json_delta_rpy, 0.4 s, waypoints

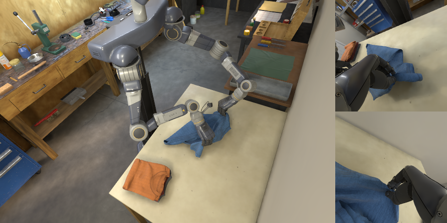R 470 -145 881, 4 -2 -100, 91 -42 4, 1, tips 15 33 124, 21 49 125, 4 49 126, -13 47 122, -27 49 110. L 467 103 881, 2 1 -100, 83 55 3, 0, tips 15 -42 124, 22 -56 125, 3 -52 126, -13 -48 122, -27 -49 110. Base. Camera 681 -744 1859, -41 53 -75, 85 51 -10

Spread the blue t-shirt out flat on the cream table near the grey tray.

{"right": {"position": {"x": 3.3, "y": -5.7, "z": 47.8}, "rotation": {"roll": -0.5, "pitch": -0.7, "yaw": 1.6}, "grip": 0.00, "thumb": {"thumb_x": 5.6, "thumb_y": 40.5, "thumb_z": -21.0}, "index": {"index_x": -3.4, "index_y": -22.2, "index_z": -12.1}, "middle": {"middle_x": 1.0, "middle_y": -13.4, "middle_z": -7.8}, "ring": {"ring_x": 0.0, "ring_y": -0.2, "ring_z": -0.1}, "little": {"little_x": 0.1, "little_y": 0.0, "little_z": 0.0}}, "left": {"position": {"x": -5.7, "y": 0.4, "z": 47.3}, "rotation": {"roll": 0.7, "pitch": -1.4, "yaw": 1.7}, "thumb": {"thumb_x": 5.5, "thumb_y": -37.9, "thumb_z": -22.6}, "index": {"index_x": -2.6, "index_y": 20.5, "index_z": -9.9}, "middle": {"middle_x": 2.0, "middle_y": 12.4, "middle_z": -6.3}, "ring": {"ring_x": 0.0, "ring_y": 0.1, "ring_z": 0.0}, "little": {"little_x": 0.1, "little_y": 0.0, "little_z": 0.0}}, "base": {"forward": -0.1, "left": -0.1, "turn_left": 0.0}}
